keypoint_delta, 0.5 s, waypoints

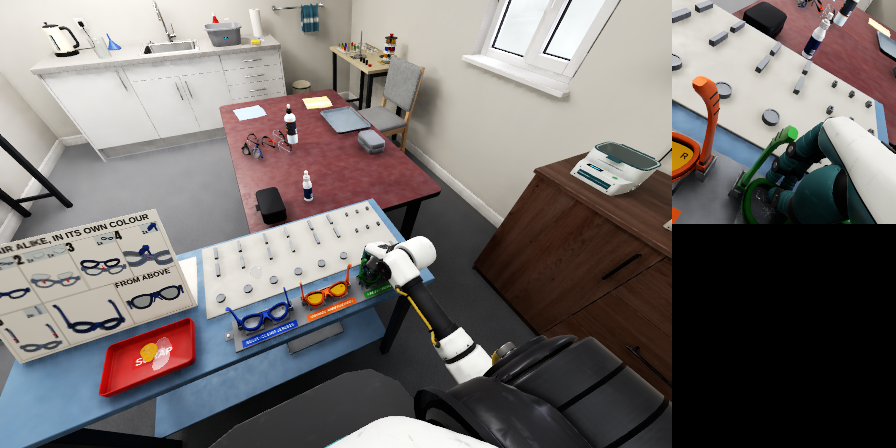R 98 676 432, -18 98 -7, -39 0 92, 0, tips 15 38 124, 25 53 126, 6 53 125, -10 40 60, -21 40 54. Base. Head -23 47. Camera 714, 0 73 68, 100 0 0

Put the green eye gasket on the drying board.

R504506490492500517492497517t503523490i496487494m499491495r500501498l500501498 B500500500
